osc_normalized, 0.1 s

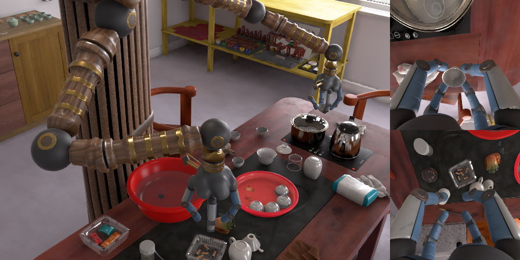R 492 -430 230, 0 0 -100, 92 39 0, 56, tips 0 -37 179, 38 0 179, 0 38 179, -38 0 179. L 635 691 82, 0 1 -100, -92 -38 0, 49, tips 0 33 179, 36 0 179, 0 -36 179, -34 0 179. Base. Camera 832 -1325 1108, -34 78 -52, 91 41 2

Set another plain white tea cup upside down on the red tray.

[0.000, 0.000, 0.000, 0.000, 0.000, 0.000, 0.43, 0.000, 0.000, 0.000, 0.000, 0.000, 0.000, 0.000, 0.000, 0.000, 0.000, 0.000, 0.000, -0.080, -0.065, 0.092, 0.000, 0.000, 0.000, 0.65, 0.000, 0.000, 0.000, 0.000, 0.000, 0.000, 0.000, 0.000, 0.000, 0.000, 0.000, 0.000, 0.000, 0.000, 0.000]
